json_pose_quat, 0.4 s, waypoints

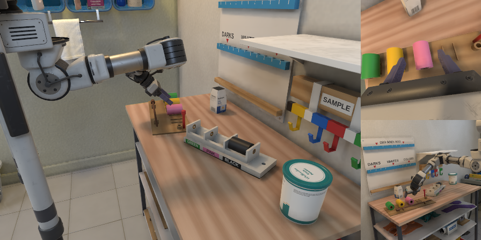R 756 147 887, 61 -35 -71, -51 -86 0, 75. Base. Camera 75 -785 1307, 57 71 -42, 77 -63 -3
{"arm": {"position": [0.756, 0.147, 0.887], "rotation": [0.098, 0.893, -0.243, 0.366], "gripper": 0.075}, "base": [0.000, 0.000, 0.000]}

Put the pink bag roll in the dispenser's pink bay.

{"arm": {"position": [0.774, 0.137, 0.847], "rotation": [0.098, 0.895, -0.243, 0.362], "gripper": 0.067}}
